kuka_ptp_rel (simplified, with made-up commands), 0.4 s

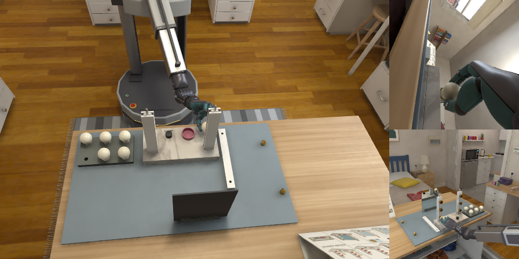R joints -17 62 188 -16 48 -46, 804 270 92, 100 -3 0, 3 83 56, 36, tips 14 16 122, 24 67 123, 7 68 123, -8 29 72, -16 31 62. Torso joints 638. Base. Camera 1414 148 973, -56 6 -83, 4 100 5

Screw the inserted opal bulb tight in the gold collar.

PTP_REL {A1 -5.38, A2 -2.14, A3 35.2, A4 30.39, A5 15.21, A6 19.08}
GRIP(21.2)
SET_thumb({thumb_x 0.8, thumb_y 4.4, thumb_z -3.0})
SET_index({index_x 0.0, index_y -2.7, index_z -1.4})
SET_middle({middle_x -0.1, middle_y -2.6, middle_z -1.5})
SET_ring({ring_x 0.2, ring_y -0.8, ring_z -4.5})
SET_little({little_x -0.7, little_y 0.4, little_z -2.9})
